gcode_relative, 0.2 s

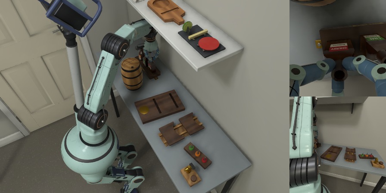R 393 358 140, -3 -1 -100, 43 90 -2, 15, tips 0 -13 147, 14 8 146, -14 9 146. Base. Camera 83 -769 1176, 13 62 -77, 95 -29 -7

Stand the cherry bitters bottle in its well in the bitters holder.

G91 G1 X0.0 Y0.1 Z-4.8 A0.0 B0.0 C0.0 S0.3
